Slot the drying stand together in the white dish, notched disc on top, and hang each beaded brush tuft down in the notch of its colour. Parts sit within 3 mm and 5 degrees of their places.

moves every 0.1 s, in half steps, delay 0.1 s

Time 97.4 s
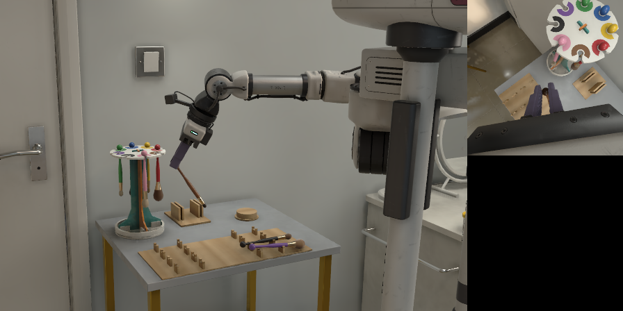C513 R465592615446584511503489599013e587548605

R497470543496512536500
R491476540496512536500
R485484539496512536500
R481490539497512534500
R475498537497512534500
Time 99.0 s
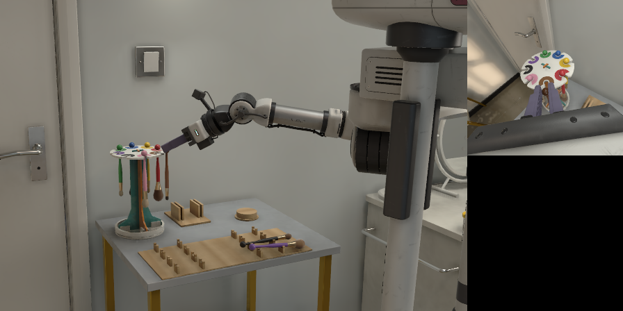C513 R457587631414547519523502597013e596572603

R486500506497500505500
R480500508498500504500
R479500507
R479502505501500503500
R483502507
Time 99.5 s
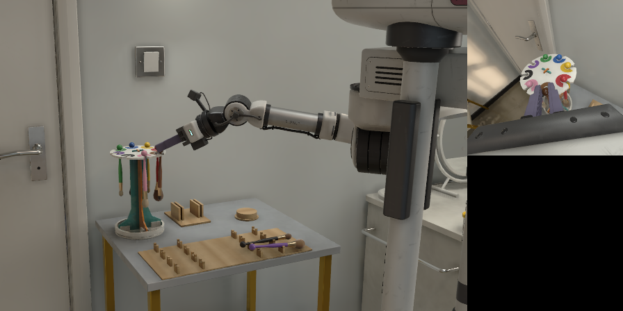C513 R453587632413545519523504597013e592573604

R487504505
hold
R498504499
R500502500
hold
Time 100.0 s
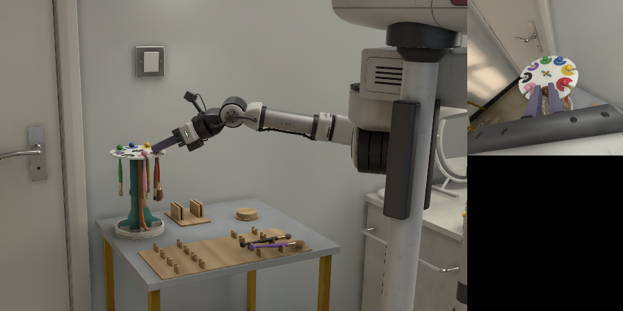C513 R451588633412544519523504597013e590574604

hold
R500500500500500500512
hold
hold
hold
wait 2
